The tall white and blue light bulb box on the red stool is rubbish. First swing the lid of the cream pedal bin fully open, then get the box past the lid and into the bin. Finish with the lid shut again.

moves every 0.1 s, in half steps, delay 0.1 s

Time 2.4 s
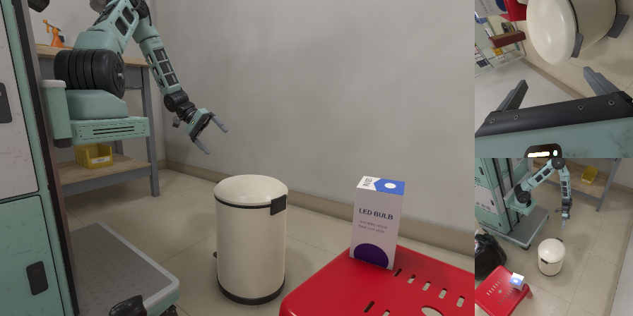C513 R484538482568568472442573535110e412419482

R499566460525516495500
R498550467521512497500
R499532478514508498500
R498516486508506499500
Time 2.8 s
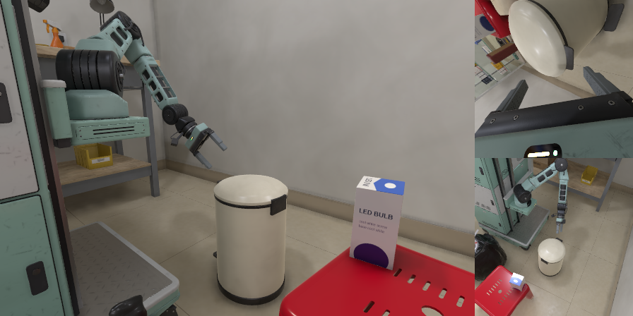C513 R484551475568570476448568552110e400436492

R499506494
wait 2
R500498500
hold
R502504496
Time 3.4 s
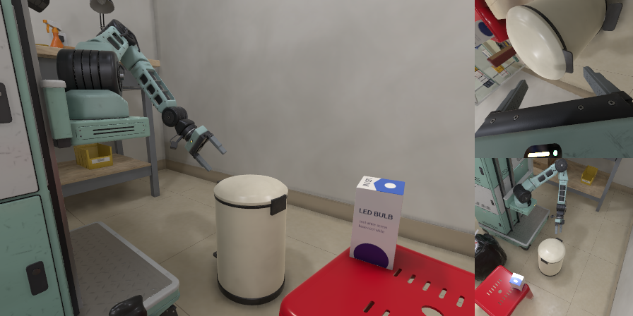C513 R484552474567570477449567555110e394442494

R513520490
R526536483
R537544480
R538544483
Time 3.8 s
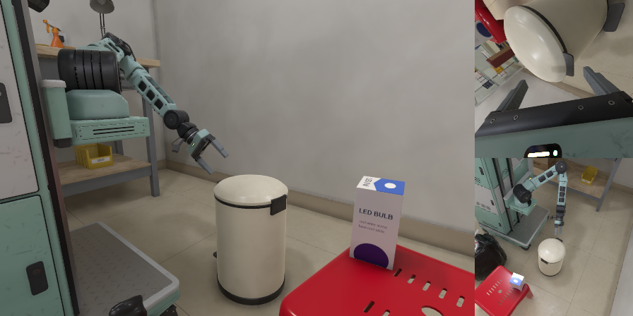C513 R486556472567570476449567555110e385457497

R538544485
R534536486
R528516487
R519494490
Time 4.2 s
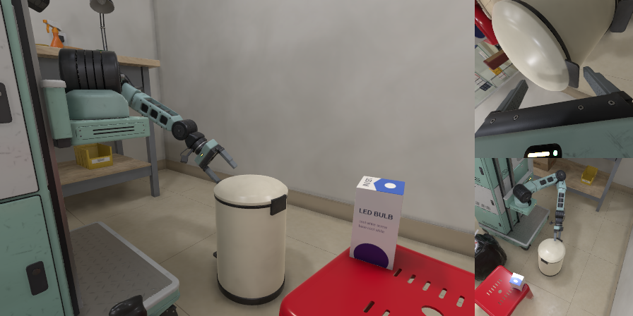C513 R494565469567570476449567555110e382482499

R511470493502500500500e500498500
R507452493
R514428484504500501500
R521414474504500502500e518452504
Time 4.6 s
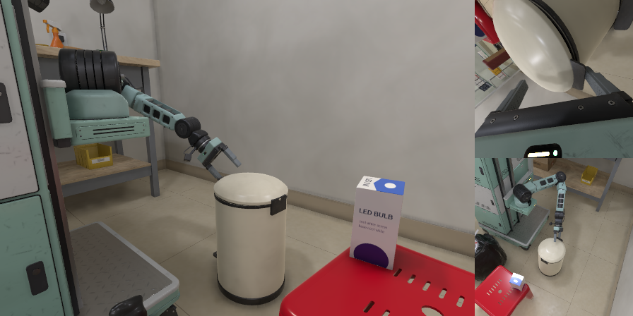C513 R496561468567571478449566555110e382482500

R529400465504502502500e528442506
R533394462504502502500e538432505
R536392458507500505500e550422504
R540396453509500507500e566420502
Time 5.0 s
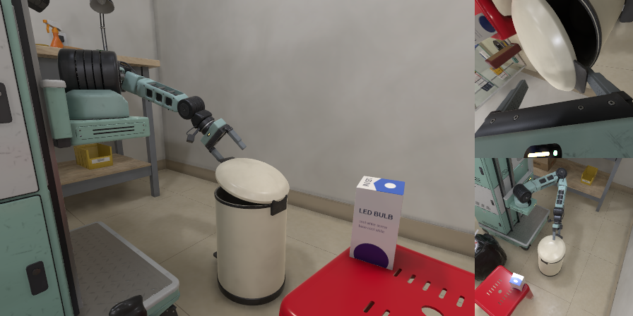C513 R501543463565573480447562557110e387471500

R545404447511500509500
R550414442513500510500
R557422435515500512500
R561428431517500512500e624412473
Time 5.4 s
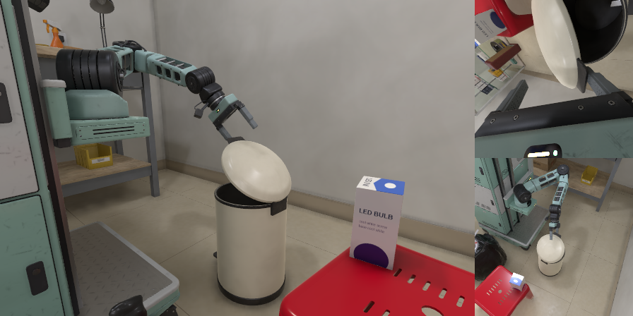C513 R509524453560579486443554562110e403453500

R566440428517500512500e632422462
R568448424517500512500e635430453
R570458422517500512500e634440442
R570466422515500512500e631452436
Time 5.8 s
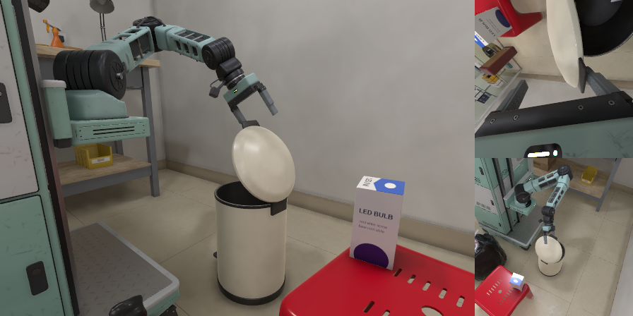C513 R522512439552585495438541567110e428437493

R568476424515500512500e621464435
R561484431513500512500
R552494442511500509500
R542496451509500507500
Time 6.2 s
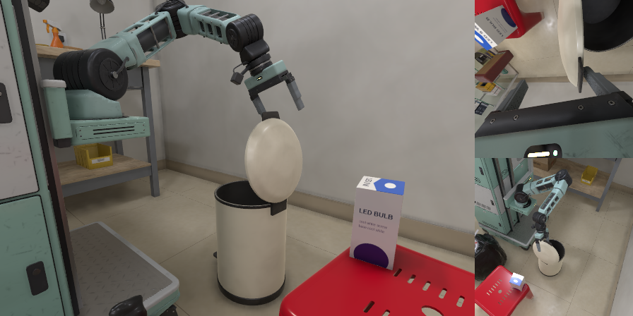C513 R536507425544590504435529570110e453429480

R535500460
R526498467
R514498482
R505498493
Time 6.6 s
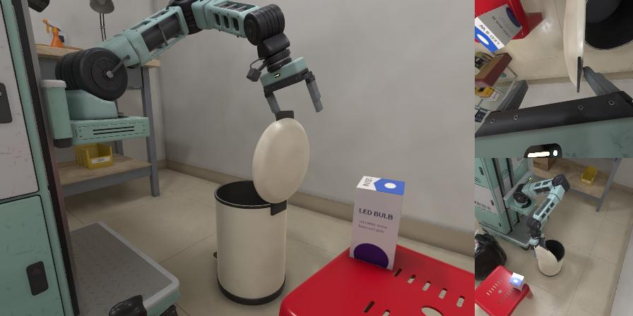C513 R543507416541591508434524571110e465429472

hold
hold
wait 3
R498496502
hold
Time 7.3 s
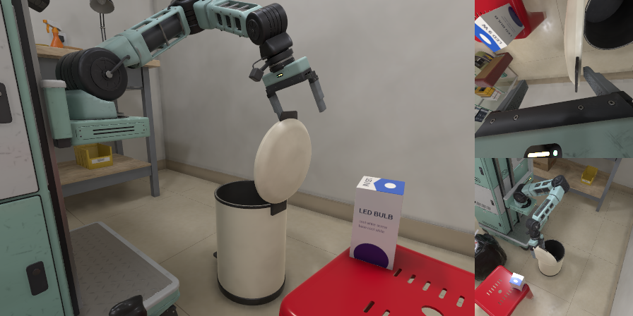C513 R544508415541591508434524571110e466429471

hold
R498496500
hold
hold
R498480500
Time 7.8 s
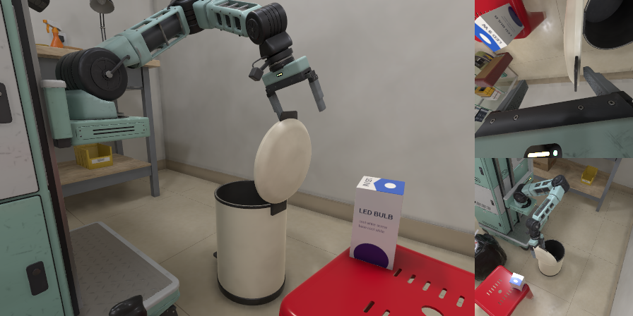C513 R544507415541591508434524571110e465429471

R498452500
R501432492496494501500
R506430481492484503500e498482486
R510452471486476502500e512490481
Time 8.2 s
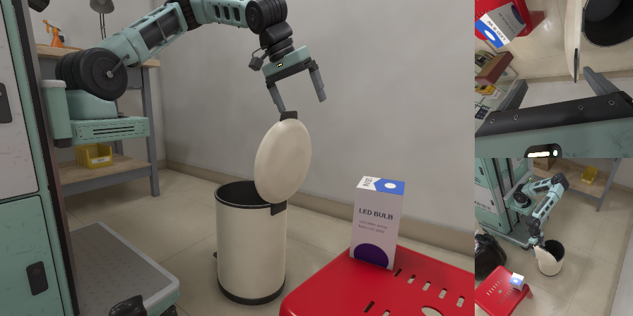C513 R544500415541591507433524570110e463425471

R511482463481470504500e523498479
R513506461479466503500e529504477
R513520459479464503500e535512476
R513524459479466503500
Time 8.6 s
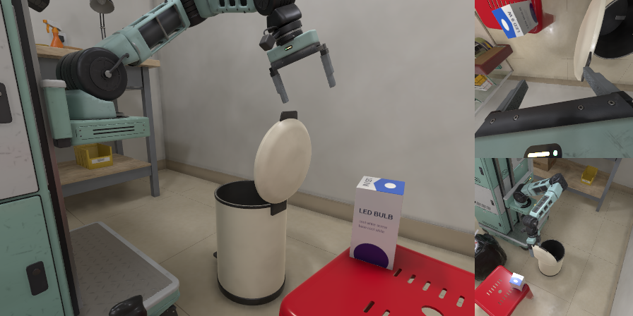C513 R547495408537593504421530553110e467424467

R513526459479466503500
R515524462479466503500
R513526461481466504500
R513526459479466503500
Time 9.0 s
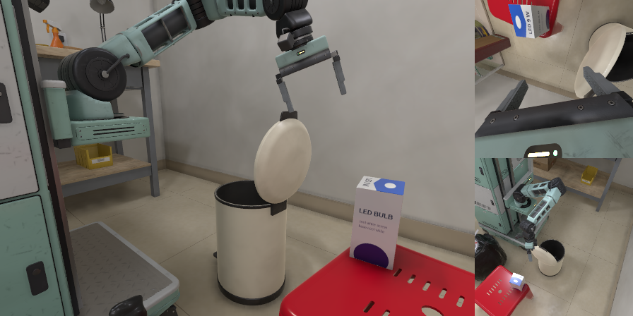C513 R550500401534594500410533528110e473427463

R513526459479466505500
R515524462479466505500
R515524460479466503500
R513524459479464503500
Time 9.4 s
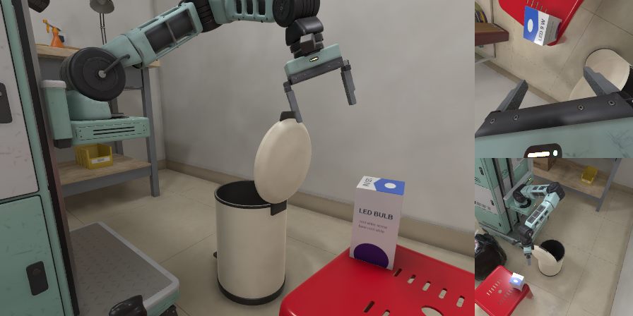C513 R553506393532595495405532502110e480431459

R513524459479464503500
R515524460479466503500
R515526462481466504500
R515526462479466503500
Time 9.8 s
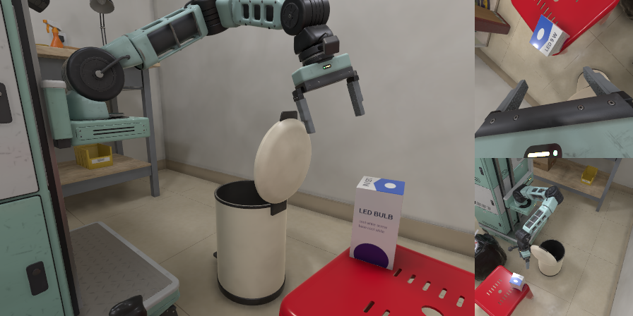C513 R556511385531594489407527475110e485434455

R515526464479466503500
R514528468479466503500
R516530470479466503500
R516530472479466503500
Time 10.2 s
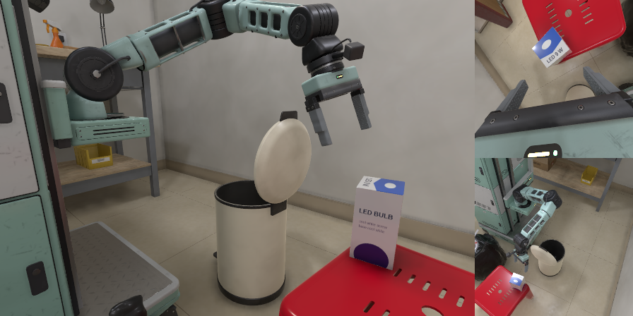C513 R559517378531594484416520450110e489438451

R515532476479466503500
R515534478479466503500
R517534480481466504500
R514528484484472502500
